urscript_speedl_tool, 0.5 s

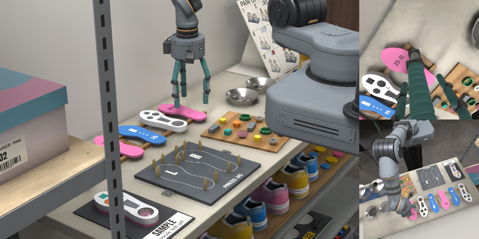R 14 687 1682, 1 100 -1, 69 0 72, 87. Camera 740, -1 41 91, 100 2 0

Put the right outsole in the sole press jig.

speedl(in_tool([0.000, -0.003, 0.018, 0.00, 0.00, 0.01]), a=5)
rq_move(82)
